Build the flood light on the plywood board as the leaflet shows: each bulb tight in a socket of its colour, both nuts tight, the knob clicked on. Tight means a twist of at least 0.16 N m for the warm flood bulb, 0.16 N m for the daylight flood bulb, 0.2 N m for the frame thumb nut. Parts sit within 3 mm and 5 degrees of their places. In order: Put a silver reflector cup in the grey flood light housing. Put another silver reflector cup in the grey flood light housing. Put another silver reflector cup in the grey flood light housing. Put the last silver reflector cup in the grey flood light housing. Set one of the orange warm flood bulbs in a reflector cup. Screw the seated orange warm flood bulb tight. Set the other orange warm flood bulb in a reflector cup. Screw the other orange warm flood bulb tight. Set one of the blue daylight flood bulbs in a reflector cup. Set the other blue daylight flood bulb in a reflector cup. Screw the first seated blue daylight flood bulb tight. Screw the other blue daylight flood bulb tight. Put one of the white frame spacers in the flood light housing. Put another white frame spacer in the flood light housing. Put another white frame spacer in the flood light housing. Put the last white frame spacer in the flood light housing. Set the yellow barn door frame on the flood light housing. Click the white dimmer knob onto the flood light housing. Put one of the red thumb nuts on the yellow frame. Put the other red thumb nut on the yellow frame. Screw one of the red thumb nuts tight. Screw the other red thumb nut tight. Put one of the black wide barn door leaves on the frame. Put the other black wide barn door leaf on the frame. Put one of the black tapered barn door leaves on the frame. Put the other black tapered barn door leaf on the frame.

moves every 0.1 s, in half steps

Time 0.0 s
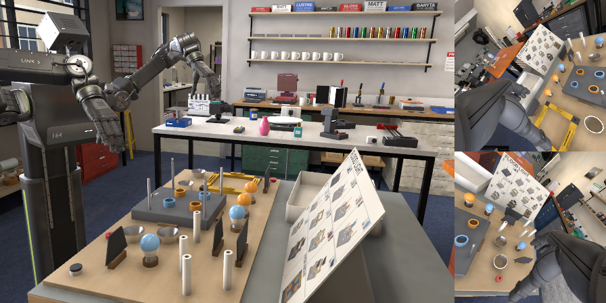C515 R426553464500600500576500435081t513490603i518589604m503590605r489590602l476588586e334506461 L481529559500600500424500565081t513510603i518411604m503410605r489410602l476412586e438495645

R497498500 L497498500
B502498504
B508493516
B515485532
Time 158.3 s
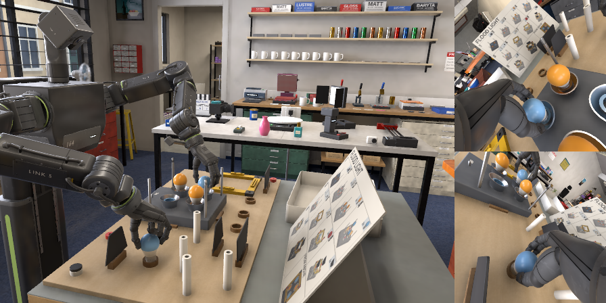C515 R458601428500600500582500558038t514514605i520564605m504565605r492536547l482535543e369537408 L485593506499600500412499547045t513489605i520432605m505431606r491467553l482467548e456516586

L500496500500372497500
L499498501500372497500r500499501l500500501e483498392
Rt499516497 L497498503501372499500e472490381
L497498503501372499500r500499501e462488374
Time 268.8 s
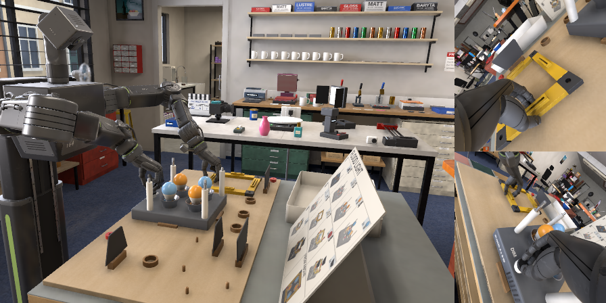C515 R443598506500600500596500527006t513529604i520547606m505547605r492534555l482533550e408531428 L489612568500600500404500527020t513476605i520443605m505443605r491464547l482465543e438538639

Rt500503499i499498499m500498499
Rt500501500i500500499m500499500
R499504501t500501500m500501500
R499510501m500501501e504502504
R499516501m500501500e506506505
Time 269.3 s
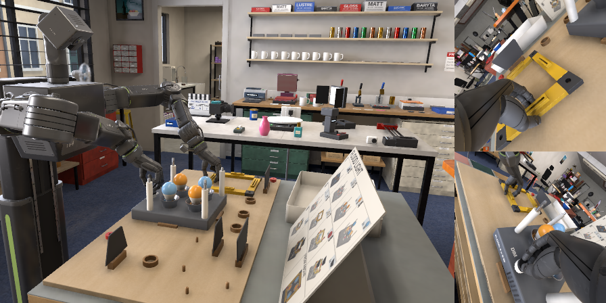C515 R443599507500600500596500527004t513531604i520547605m505547605r492534555l482533550e408532429 L489612568500600500404500527020t513476605i520443605m505443605r491464547l482465543e438538639

R499518499i500500501
R499520499t500504499i499499500m500498499
R499522499t501510497i499497499m500496499r500500498l500500498
R497522497t502515494i499495497m500493497
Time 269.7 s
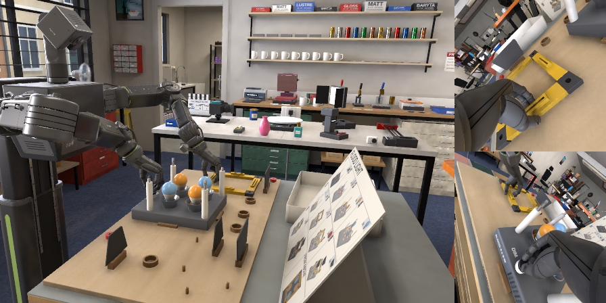C515 R444599507500600500596499528003t512531604i520546605m505546604r492534555l482533550e409532429 L489612568500600500404500527020t513476605i520443605m505443605r491464547l482465543e438538638

Rt502514495i499495498m500495498r500500497
R500512497t502513496m500498499l500500498
R504502498t502511496r500500498
R506496500t501511496i499498499m499498499r500500498l501500498
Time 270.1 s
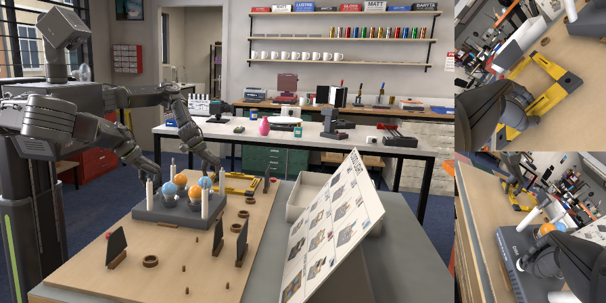C515 R443600506500600500596500528000t513535603i519543603m505542603r492534552l482533547e408532429 L489612568500600500404500527020t512475605i520443605m505443605r491464547l482465543e439538638

R504490501t499496502i501504502m500505502r500500502l500500501
Rr500500502l500500502
Rt500495502
R497496500r500500502
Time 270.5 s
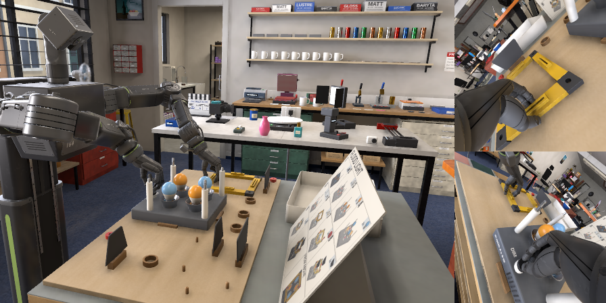C515 R444599507500600500596500527003t512532605i520547605m505546605r492534554l482533548e408531429 L489612568500600500404500527020t512476605i520443605m505443605r491464547l482465543e438538639

R497498500l500500501
Rl500500501
hold
Rt500495500i500505500m500506500
R500500500500498500500t500489500i500511500m500511500
Rt500486500i500514500m500514500
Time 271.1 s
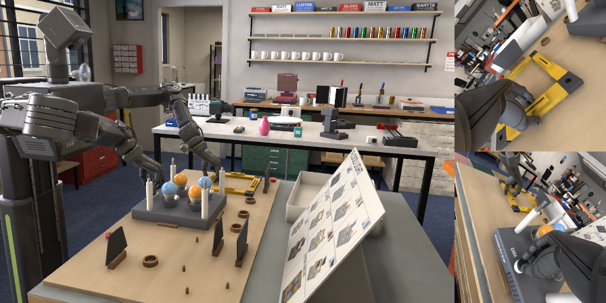C515 R443598507500600500596500528011t513528605i520551605m505552605r492533555l482533549e408531429 L489612568500600500404500527020t512476605i520443605m505443605r491464547l482465543e438538639

R499500499500500500500i500511500
hold
R497500500500500500500
hold
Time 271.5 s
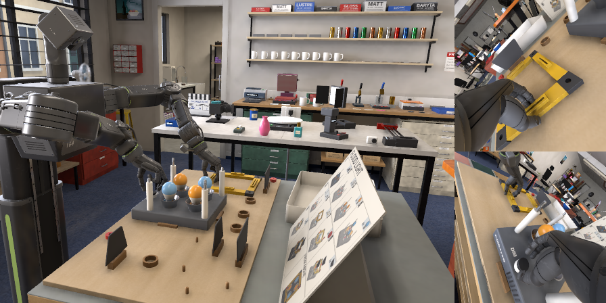C515 R443598506500600500596500528032t513517605i520562605m505562605r492533555l482533549e408531428 L489612568500600500404500527020t512476605i520443605m505443605r491464547l482465543e438538639

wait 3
R500504500
R499512501
R499518501500502500500
R497520500 Lt503472488
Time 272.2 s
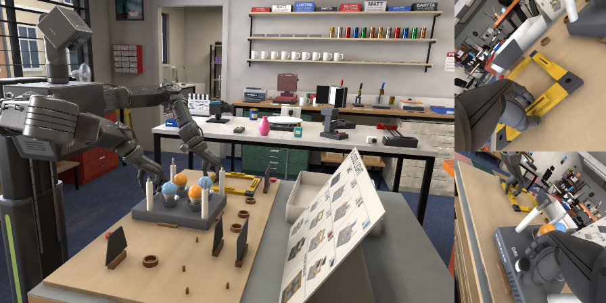C515 R443600507500600500596500528033t513517605i520562605m505562605r492533555l482533549e409532429 L489612568500600500404500527020t512476605i520443605m505443605r491464547l482465543e438538639

R499518499
R499512499
hold
hold
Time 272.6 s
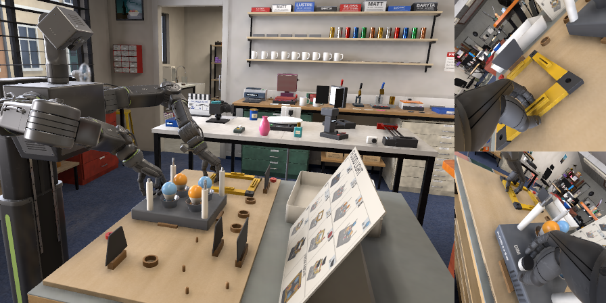C515 R443602507500600500596500527033t513517605i520562605m505562605r492533555l482533549e409534429 L489612568500600500404500527020t512476605i520443605m505443605r491464547l482465543e438538639

hold
R499500501500498500500t500504500i500497500m500498500
Rt500506500i500495500m500496500
Rt500506500i500495500m500496500
R499500499t500506500i500495500m500496500
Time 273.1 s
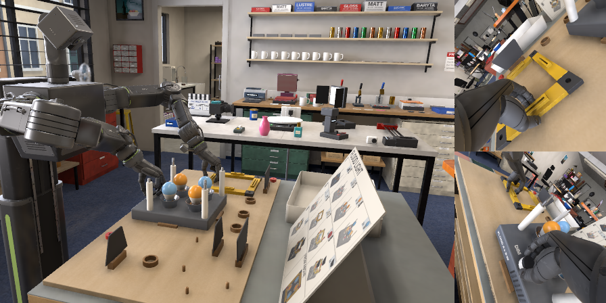C515 R443603507500600500596500528023t513522605i520557605m505558605r492533555l482533549e409534429 L489612568500600500404500527020t512476605i520443605m505443605r491464547l482465543e438538639

Rt500505500i500495500m500496500
Rt500500499i500495500m500501500
Rt500505498i499498499m500498499
Rt501512496i499495498m500495498r500501498l500500499
R497496500500502500500t501517495i499493497m500492497r500500497l500500498
R499492499t501513496i499494498m500494498l501500498
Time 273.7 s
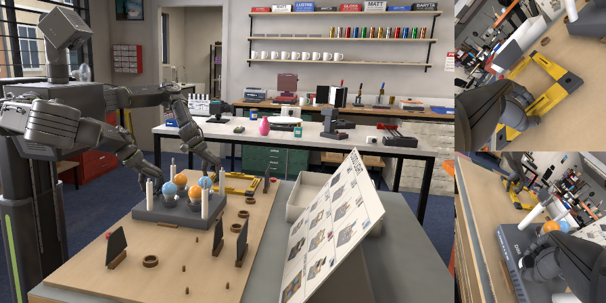C515 R443603507499600500596501528020t513524604i520556605m506557605r492534553l482533548e409534429 L489612568500600500404500527020t512476605i520443605m505443605r491464547l482465543e438538639

Rt501512497r500500498l501501498
R500492500t501514496i499493498m499494498r500500498l501501498
Rt501516496i499492498m499493498r500500498e501488501
Rt501517494i499491497m499492497r500500498l500500498
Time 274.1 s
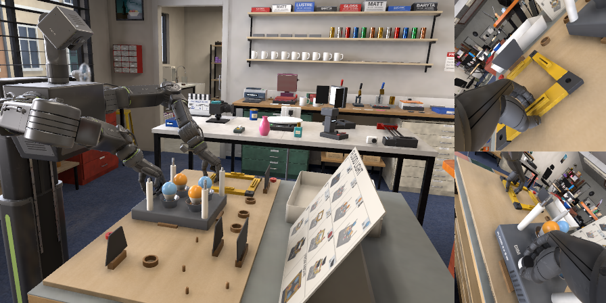C515 R443602507499600500596501527020t513524604i520555605m505557605r492534551l483534546e409534429 L489612568500600500404500527020t512476605i520443605m505443605r491464547l482465543e438538639

Rr500500498l500500498
Rr500500498
Ri498492498r500501498l500500498
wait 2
Rt501509498i499496499m500496499 L500494500498500493500
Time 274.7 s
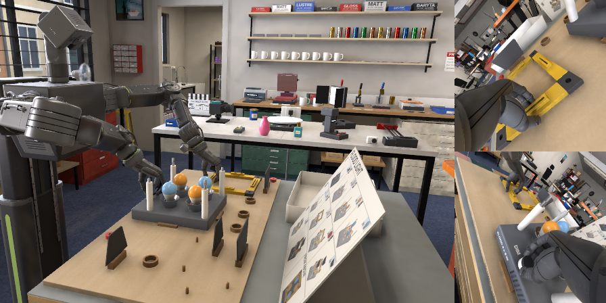C515 R443602507499600500596501527019t513524604i520555605m505557605r492535548l482534543e409533429 L489612568500600500404500527020t512476605i520443605m505443605r491464547l482465543e438538639

R499492499501502499500t500500501i501500500m500499500r500499501l500500501 L497484500497500489500
R499482499t500499500i501501500m500501500 L497472500494500480500
R497468500t500499500i500502500m500502500 L494462500492500476500
R497440500t500499499i500503500m500503500 L494446500493500475500t503473489i498514495
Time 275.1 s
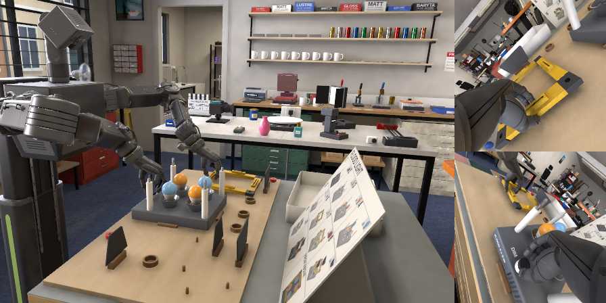C515 R444599507500600501596500527023t513522605i521556605m505558605r492534549l482534544e409532429 L489608568510599497404510527020t512474604i520442606m505441606r491464547l482465543e436539641

R503414497t500497499i500504500m500504500 L494430500494500478500
R529402489499506501500t500491500i500509500m500509500r500500503l500500502e482432502 L494404500t504475491i498516495m500516493
R556406481499514501500t500488500i500511500m500511500l500500503e486436506 L496382499
R583420473500524500500i499509500m500508500r500499503l500499502e496450513 L493370493
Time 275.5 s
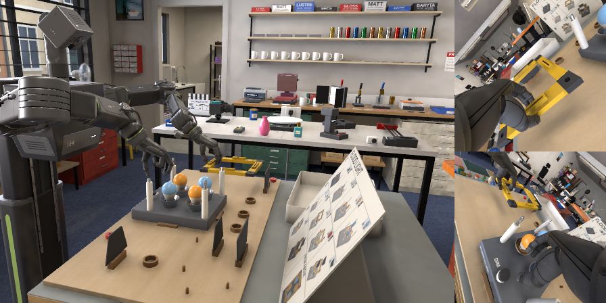C515 R448586505500600500597500524038t513515605i521564605m505566605r492533551l482534546e406522428 L489596569517598495405518527020t512474604i520442606m506441606r491464547l482465543e431537645

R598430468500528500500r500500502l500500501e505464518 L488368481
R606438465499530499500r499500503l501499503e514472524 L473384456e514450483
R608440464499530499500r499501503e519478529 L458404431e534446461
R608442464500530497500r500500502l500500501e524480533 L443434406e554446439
